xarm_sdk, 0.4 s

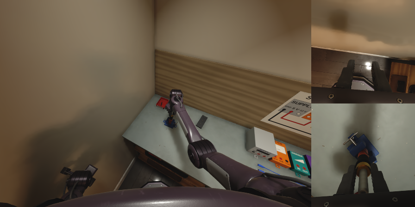R 609 -152 151, 0 0 -100, -41 91 0, 26. L 233 369 105, 18 34 -92, 89 -46 0, 30. Base. Camera 132 -3 823, 66 -3 -75, -4 -100 0
right.set_servo_cartesian([608.5, -152.2, 150.8, 180.0, -0.2, -155.5])
right.set_gripper_position(202)
left.set_servo_cartesian([232.8, 369.2, 104.9, -180.0, -22.7, 62.6])
left.set_gripper_position(231)
base.move(0.0, 0.0, 0.0)

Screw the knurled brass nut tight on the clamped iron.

right.set_servo_cartesian([609.7, -150.7, 151.0, 180.0, -0.3, -156.0])
right.set_gripper_position(388)
left.set_servo_cartesian([232.6, 369.3, 104.9, -180.0, -22.7, 62.6])
base.move(0.1, 0.1, 0.0)
